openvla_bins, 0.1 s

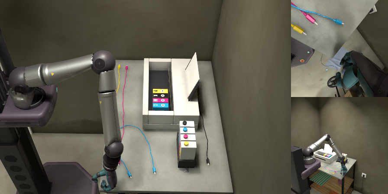R -213 393 1528, -77 55 33, 64 67 37, 14, tips 17 26 106, 17 68 108, 6 44 74, -10 40 66, -22 39 59. Base. Camera 1448, 0 -69 -73

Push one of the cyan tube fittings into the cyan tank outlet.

143 131 125 119 130 115 38 128 128 128 128 128 128 128 128 128 128 128 128 128 128 128 128 128 128
